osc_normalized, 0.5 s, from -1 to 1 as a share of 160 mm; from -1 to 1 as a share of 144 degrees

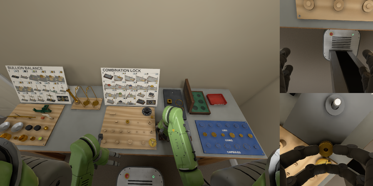R 344 -138 72, 0 0 -100, -78 -63 0, 19, tips 18 -18 130, 18 17 130, -18 6 130, -18 -6 130. L 188 187 121, 0 0 -100, 0 -100 0, 126, tips 18 74 147, 18 -74 147, -18 -74 147, -18 74 147. Base. Camera 105 2 794, 61 1 -79, 2 -100 0

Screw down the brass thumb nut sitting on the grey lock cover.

[0.116, 0.006, -0.001, -0.001, 0.000, -0.443, 0.93, 0.000, 0.000, 0.000, 0.000, 0.000, 0.000, 0.000, 0.000, 0.000, 0.000, 0.000, 0.000, 0.000, 0.000, 0.000, 0.000, 0.000, 0.000, -1.00, 0.000, 0.000, 0.000, 0.000, 0.000, 0.000, 0.000, 0.000, 0.000, 0.000, 0.000, 0.000, 0.000, 0.000, 0.000]
